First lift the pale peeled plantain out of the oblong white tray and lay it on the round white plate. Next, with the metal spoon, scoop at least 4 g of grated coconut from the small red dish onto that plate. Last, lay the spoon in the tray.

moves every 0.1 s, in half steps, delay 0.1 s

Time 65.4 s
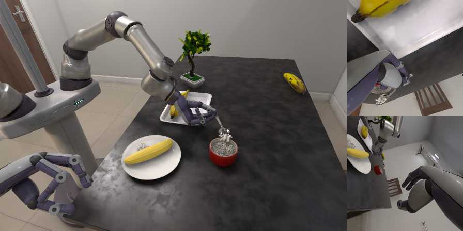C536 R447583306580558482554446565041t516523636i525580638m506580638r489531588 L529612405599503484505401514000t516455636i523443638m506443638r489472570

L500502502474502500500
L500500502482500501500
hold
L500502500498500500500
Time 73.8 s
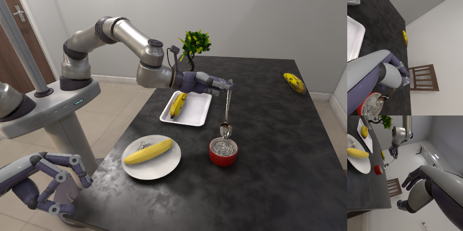C536 R447583306580558482554446565041t516523636i525580638m505580638r489531588 L537577389584505446454454424000t517455636i523443638m505443637r489472570

hold
hold
L500510500
L500522502
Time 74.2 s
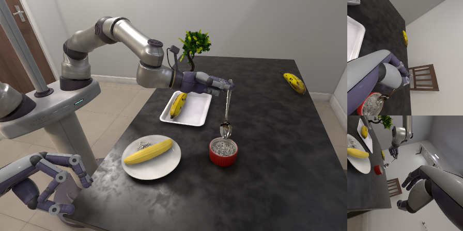C536 R447583306580558482554446565041t516523636i525580638m506580638r489531588 L537578389584505446454454424000t517455636i523443638m506443637r489472570

L500538502
L500550502
L500552502496500501500
L501546504494498503500
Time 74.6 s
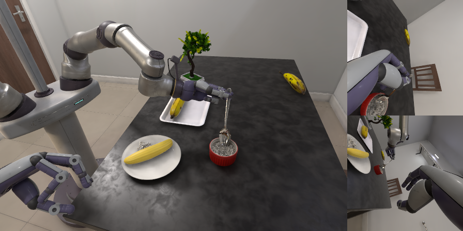C536 R447583306580558482554446565041t516523636i525580638m506580638r489531588 L537588390584504446454453424000t517455636i523443638m505443637r489472570

L501540504490496503500
L499536506485494506500
L497532509479490507500
L495532507477488509500t504471487m500510495
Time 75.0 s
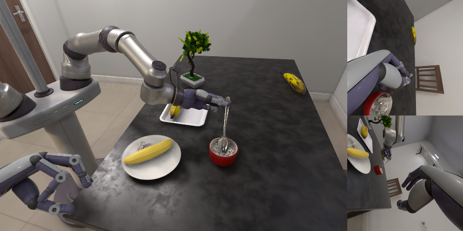C536 R447583306580558482554446565041t516523636i525580638m506580638r489531588 L537596392587502450460443428000t517455636i523443638m505443637r489472570

L493528505475486512500
L493526505475486512500
L492528503475486510500
L492528503475486510500
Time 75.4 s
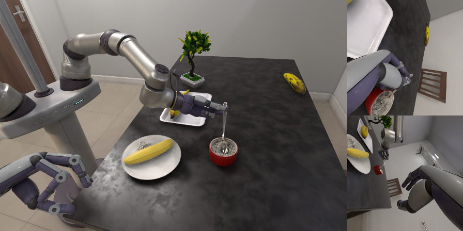C536 R447583306580558482554446565041t516523636i525580638m505580638r489531588 L536602393591501460473427437000t517455637i523443638m506443637r489472570

L490524503477486509500
L491520505479488509500
L493518507481490509500
L494516511483490509500
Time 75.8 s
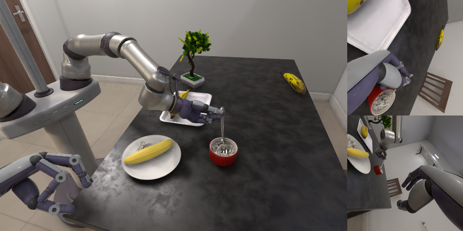C536 R447583306580558482554446565041t516523636i525580638m505580638r489531588 L534607395595502469484416448000t516455637i523443638m505443637r489472570

L494516511483490509500
L494514513483492507500
L492512515481492507500
L490510516481490509500
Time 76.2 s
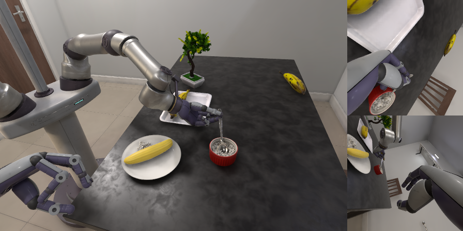C536 R447583306580558482554446565041t516523636i525580638m505580638r489531588 L532610398597503475492409459000t516455636i523443638m506443637r489472570

L490508514481488511500
L490506514477488511500
L490506516473490510500
L492502515469492509500
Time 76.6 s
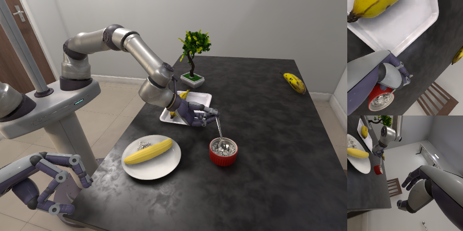C536 R447583306580558482554446565041t516523636i525580638m505580638r489531588 L530612401598507483502403475000t516455636i523444638m506443637r489472570

L494502513467494507500
L496502511466496503500
L497502509466498501500
L499500508464500501500
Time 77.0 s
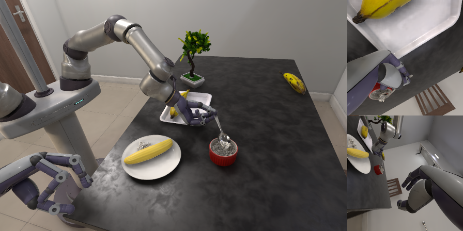C536 R447583306580558482554446565041t516523636i525580638m506580638r489531588 L529612404599506485506400500000t516456637i523444638m506442637r489472570

L501500506464500499500
L503502504465500499500
L500504502474500500500
L500502502482500501500
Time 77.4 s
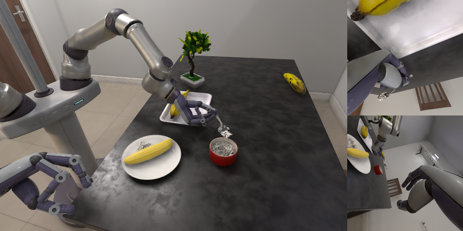C536 R447583306580558482554446565041t516523636i525580638m505580638r489531588 L529612405599502484506403525000t516456637i523444638m506442637r489472570

hold
Lt506470486m500512493
hold
hold
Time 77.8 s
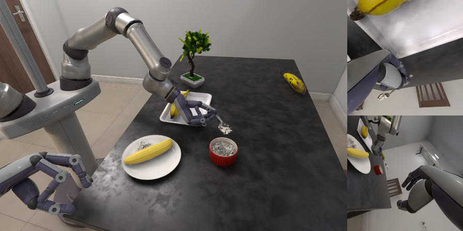C536 R447583306580558482554446565041t516523636i525580638m505580638r489531588 L529612405599501484506404528000t516456637i523444638m506442637r489472570

hold
hold
hold
hold
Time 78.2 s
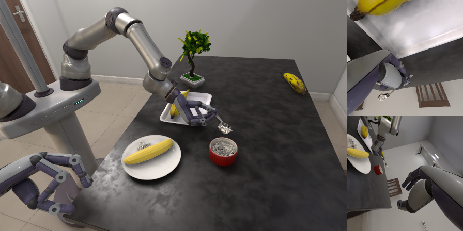C536 R447583306580558482554446565041t516523636i525580638m505580638r489531588 L529612405599501484506404528000t516456637i523444638m505442637r489472570

L494494503500502498500
L487486506500504498500
L473476508500508500500
L463470510502514502500
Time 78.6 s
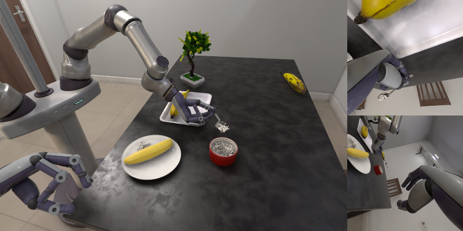C536 R447583306580558482554446565041t516523636i525580638m505580638r489531588 L526610406598501480506404528000t516456637i523444638m505442637r489472570

L449464514504518499500
L442464519504520499500
L436470520504522499500
L435480522504522499500
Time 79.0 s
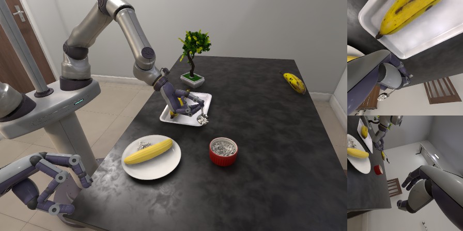C536 R447583306580558482554446565041t516523636i525580638m505580638r489531588 L513602409594501465510403524000t516456637i523444638m506443637r489472570

L432492520504522499500
L434502520504522501500
L432512520504524501500
L436522522504522499500
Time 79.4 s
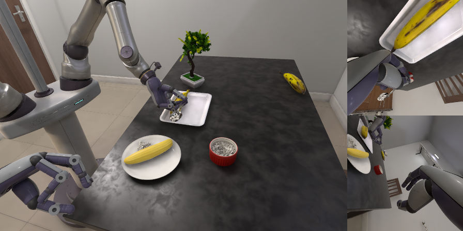C536 R447583306580557482554446565041t516523636i525580638m506580638r489531588 L498602413586503449514403518000t516456637i523444638m506443637r489472570

L440532519504520499500
L444536516506520499500
L453532513510516497500
L465526509513512494500
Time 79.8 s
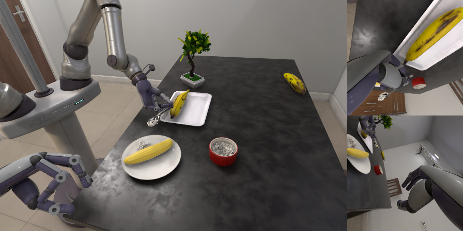C536 R447583306580558482554446565041t516523636i525580638m506580638r489531588 L486609416578505437515402511000t516456637i523444638m505442637r489472570

L479512505521508489500
L488500502526504486500
L493490497530500485500
L497486496532498483500
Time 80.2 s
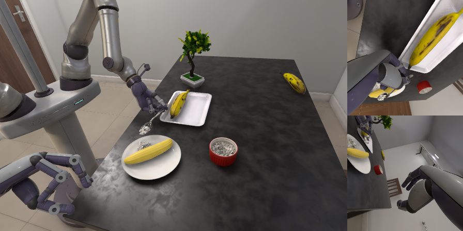C536 R447583306580558482554446565041t516523636i525580638m506580638r489531588 L482610417576510436506400492000t516456637i523444638m505442637r489472570

L497482492532500483500
L497478490532500483500
L494474487531502479500
L494472485531504477500
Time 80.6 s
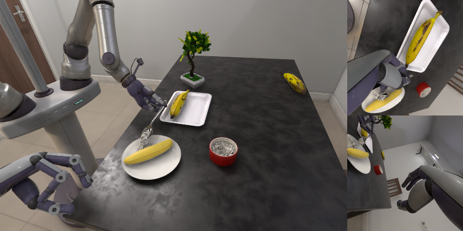C536 R447583306580558482554446565041t516523636i525580638m506580638r489531588 L481606415577514438491406468000t516456637i523444638m505443637r489472570

L493468483529504477500
L491468479529504475500
L490468475527506476500
L488468475527508476500
